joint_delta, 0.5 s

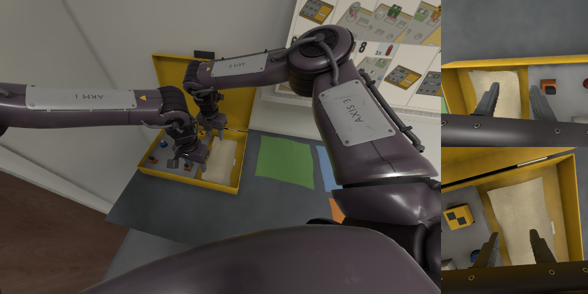R joints 108 11 -122 73 -75 23 7, 559 -113 111, -3 -13 -99, -62 -78 12, 46. L joints 111 13 -114 101 -62 20 141, 425 -9 112, -7 -9 -99, 61 79 -12, 46. Torso joints 653. Base. Head -15 52. Camera 130 -20 597, 59 -16 -79, -26 -97 0

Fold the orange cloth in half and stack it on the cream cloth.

R541637537739526454750500 L541519500606490482426500 B500500500 E501500
